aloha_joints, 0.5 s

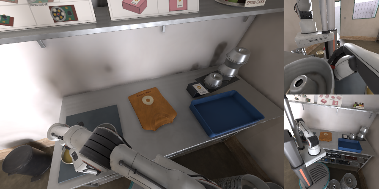R joints -92 66 63 -113 -143 113, 41 443 894, 35 -55 -75, -71 -68 17, 21, tips 22 45 177, 33 88 178, 9 87 178, -14 57 94, -31 56 85. Torso joints 583. Base. Head 26 50. Camera 8 194 1645, 58 28 -77, 44 -90 0
[-1.610, 1.150, 1.093, -1.964, -2.500, 1.976, 0.15, 0.022, 0.045, 0.177, 0.033, 0.088, 0.178, 0.009, 0.087, 0.178, -0.014, 0.057, 0.094, -0.031, 0.056, 0.085, 0.583, 0.000, 0.000, 0.000, 0.455, 0.873]

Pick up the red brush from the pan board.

[-1.610, 1.151, 1.093, -1.962, -2.501, 1.976, 0.05, 0.021, 0.051, 0.177, 0.034, 0.083, 0.178, 0.009, 0.080, 0.178, -0.014, 0.057, 0.094, -0.030, 0.056, 0.085, 0.583, 0.000, 0.000, 0.000, 0.455, 0.873]
